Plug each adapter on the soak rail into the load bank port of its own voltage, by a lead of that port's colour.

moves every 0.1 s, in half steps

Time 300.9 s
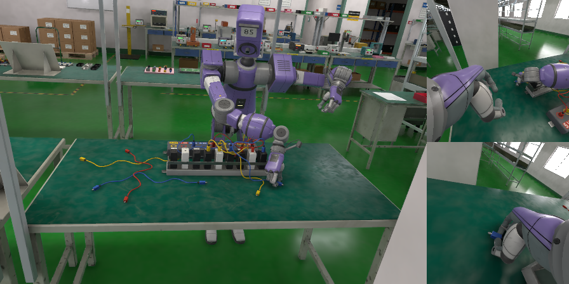C524 R581674540517598489447500415001t518536605i518559607m506544565r490541557e521615604 L632607602447585498494499600010t517470606i518436608m507456574r490460566e674591696

Rt500508497m500501498r500501498
hold
hold
R500482500e495484492
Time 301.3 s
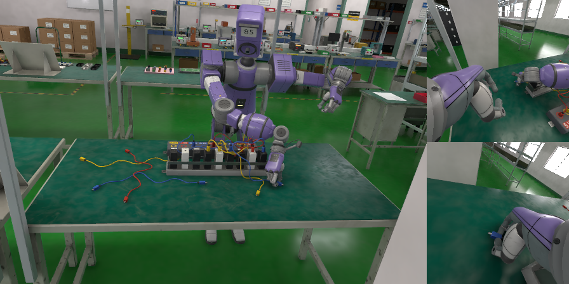C524 R581673540517598489447500415001t518536606i518559607m506545563r490542556e521615604 L632607602447585498494499600010t517470606i518436608m507456574r490460566e674591696

R500460500e488468486
R499436503t501508496i502491495r500501500e482462483
R497420507499498498500t501507496e475462480
R497402509501494497500t501508496
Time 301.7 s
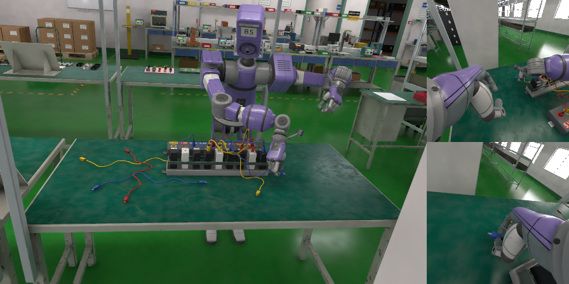C524 R580658541518598489448500415001t518536606i519559608m506545563r490543556e517608600 L632607602447585498494499600010t517470606i518436608m507456574r490460566e674591696

R496392512501492497500
R496394519499488496500t502510495i502489494
R493394526498484494500t502512494i502487493e457454485
R489400531497480492500t502514492i502486491e446454487
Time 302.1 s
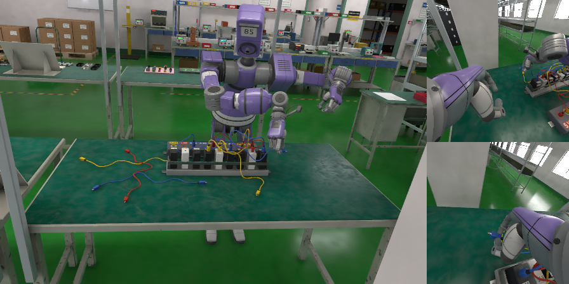C524 R579634546523597489457500410001t518536606i518559608m506545563r490543556e508598597 L632607602447585498494499600010t517470606i518436608m507456574r490460566e674591696

R487404535497476488500t502516491i503484490
R483414540496470486500t502518489i503483488
R483428540493468486500
R483440540490468485500
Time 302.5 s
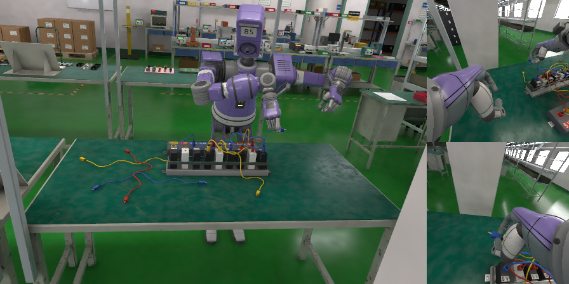C524 R576616555535593491478499402001t518536606i519559608m506545563r490543556e494593596 L632607602447585498494499600010t517470606i518436608m507456574r490460566e674591696

R482454538490468485500
R483462535487468484500
R480468535486468483500
R480476535485470484500
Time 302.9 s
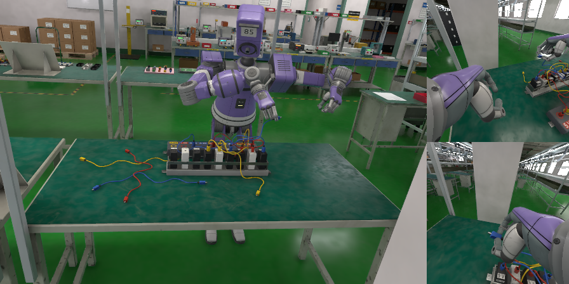C524 R572608563548587492502489401001t518536606i519559608m506545563r490543556e479595599 L632607602447585498494499600010t517470606i518436608m507456574r490460566e674591696

R480482532483472482500
R482486531481474482500
R481490529479474483500
R479492530476474482500
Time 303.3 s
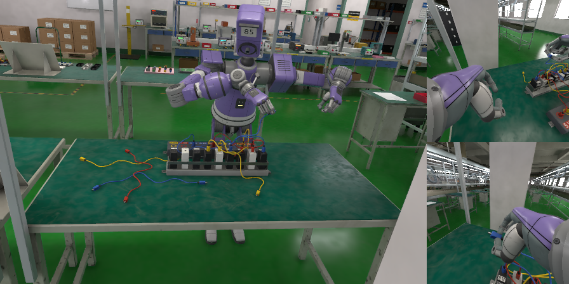C524 R569605570561578490519473406001t518536606i519559608m506545563r490543556e465600605 L632607602447585498494499600010t517470606i518436608m507456574r490460566e674591696

R479496530476476482500
R479498530475480483500
R479500530472480483500
R480504528472482483500t502516491i503484489
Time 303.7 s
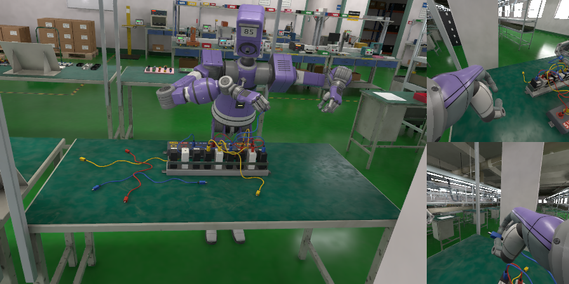C524 R564604577573567485528451418001t518536606i519559608m506545563r490543556e453607616 L632607602447585498494499600010t517470606i518436608m507456574r490460566e674591696

R480508528470484484500t502516490
R480508528467486486500t502517489i503483488
R480510528465488487500
R479512526466490489500
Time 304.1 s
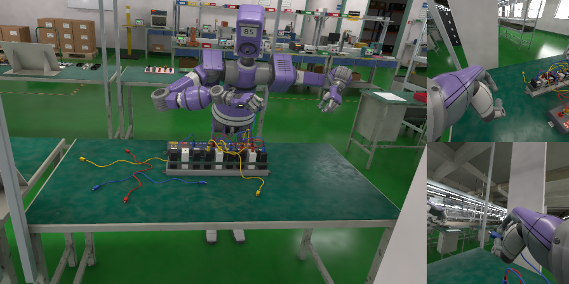C524 R560605583581554477530429436001t519536606i519559608m506545563r490543556e445614628 L632607602447585498494499600010t517470606i518436608m507456574r490460566e674591696

R480514528465492490500
R482516527464496493500
R482518524463498495500
R481518522462498496500
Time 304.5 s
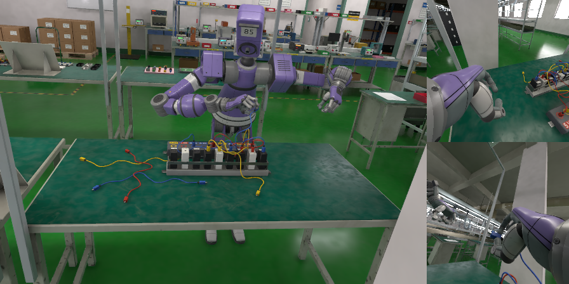C524 R556608588584543466528413459001t519536606i519559608m506545563r490543556e442625641 L632607602447585498494499600010t517470606i518436608m507456574r490460566e674591696

R483520521463498498500
R483522521463500503500
R483522521463502505500
R484522520461502506500
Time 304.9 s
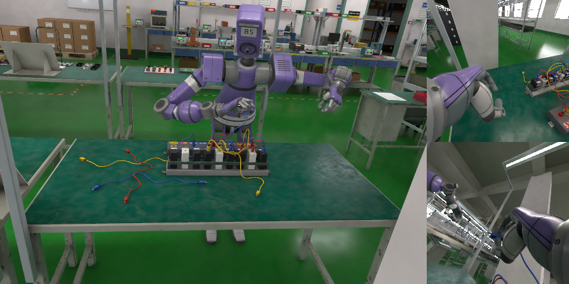C524 R552612592583533455530406486001t519536606i519559608m506545563r490543556e444635655 L632607602447585498494499600010t517470606i518436608m507456574r490460566e674591696

R485522517464504507500
R487522516466504510500
R487522516466504513500t501516491i502484489
R487522516464504514500t501511494i502488492m500501499r500500499
